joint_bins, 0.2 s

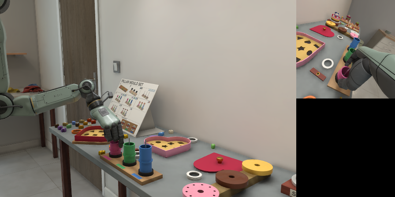R joints 31 -6 110 -33 -83 77, 397 -311 875, 20 -6 -98, -28 -96 0, 33, tips 20 20 148, 20 92 150, 8 52 89, -13 48 79. Torso joints 745. Base. Camera -401 -1114 1262, 77 61 -17, 62 -79 -1

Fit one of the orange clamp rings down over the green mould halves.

128 128 129 128 127 127 73 128 128 128 128 128 128 128 128 128 128 128 128 128 128 128 128
